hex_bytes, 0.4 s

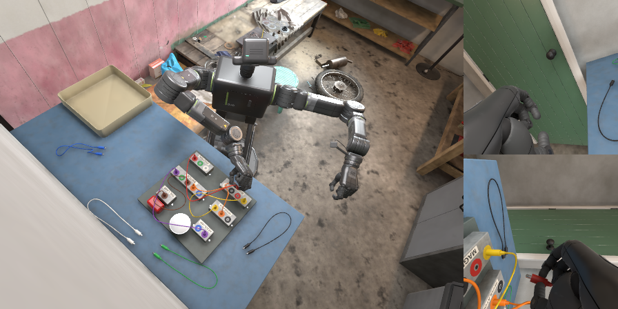R 148 949 414, -30 60 -74, 82 -23 -52, 1, tips 17 35 106, 19 56 108, 7 44 63, -10 43 56, -22 42 51. L 536 912 400, -26 90 -34, 13 38 91, 11, tips 18 -29 106, 18 -65 108, 6 -44 74, -10 -40 66, -21 -39 60. Base. Camera 1103, 11 85 52, 99 -13 0

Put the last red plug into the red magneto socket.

9938268E275C80D57AFFF800800800800800800800800800800800800800800800800800800800800800E30800800800800800800800800800800800800800800800800800800
